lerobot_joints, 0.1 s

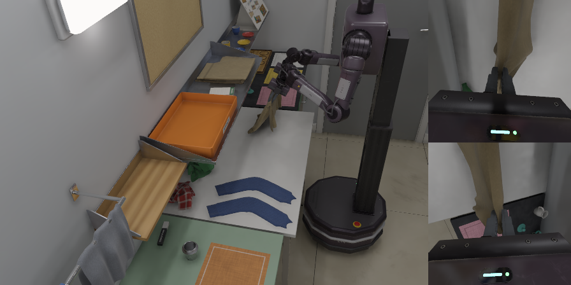R joints -2 13 -24 117 2 -86 -64, 480 -124 227, 44 0 -90, 90 0 44, 8. L joints 6 14 -30 112 -26 -88 -31, 479 69 226, 44 0 -90, -90 0 -44, 7. Torso joints 911. Base. Camera 156 1899 1324, 28 -75 -59, -95 -29 -8
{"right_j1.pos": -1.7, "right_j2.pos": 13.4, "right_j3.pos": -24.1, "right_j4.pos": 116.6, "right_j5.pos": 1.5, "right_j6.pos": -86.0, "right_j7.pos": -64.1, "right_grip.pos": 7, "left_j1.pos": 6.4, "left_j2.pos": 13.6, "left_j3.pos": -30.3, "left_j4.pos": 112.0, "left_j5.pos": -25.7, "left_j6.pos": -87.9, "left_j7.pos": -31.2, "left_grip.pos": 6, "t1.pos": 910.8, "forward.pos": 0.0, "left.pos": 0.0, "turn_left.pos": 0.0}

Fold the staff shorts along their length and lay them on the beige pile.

{"right_j1.pos": -0.6, "right_j2.pos": 20.6, "right_j3.pos": -28.8, "right_j4.pos": 123.1, "right_j5.pos": 3.6, "right_j6.pos": -84.9, "right_j7.pos": -58.6, "right_grip.pos": 6, "left_j1.pos": 7.9, "left_j2.pos": 19.1, "left_j3.pos": -33.7, "left_j4.pos": 118.6, "left_j5.pos": -24.5, "left_j6.pos": -88.2, "left_j7.pos": -27.3, "left_grip.pos": 6, "t1.pos": 910.9, "forward.pos": -0.1, "left.pos": 0.0, "turn_left.pos": 0.0}
